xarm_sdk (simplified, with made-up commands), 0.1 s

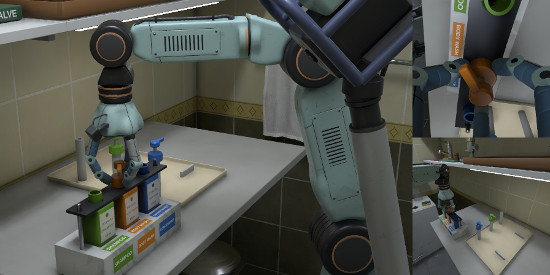R 419 36 1004, 0 -1 -100, 72 -70 1, 28, tips 0 -22 145, 19 10 145, -19 11 145. Base. Camera 207 1044 1428, 5 -95 -32, -100 -5 0
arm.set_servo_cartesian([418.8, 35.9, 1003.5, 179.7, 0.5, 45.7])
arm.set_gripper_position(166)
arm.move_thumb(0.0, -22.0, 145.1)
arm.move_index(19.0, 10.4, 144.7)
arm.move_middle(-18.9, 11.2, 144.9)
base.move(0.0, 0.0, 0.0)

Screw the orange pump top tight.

arm.set_servo_cartesian([417.9, 34.9, 1001.5, 179.4, 0.0, 18.2])
arm.set_gripper_position(79)
arm.move_thumb(0.0, -15.8, 142.9)
arm.move_index(11.0, 7.2, 141.9)
arm.move_middle(-13.8, 4.7, 142.6)
base.move(0.0, -0.1, 0.0)
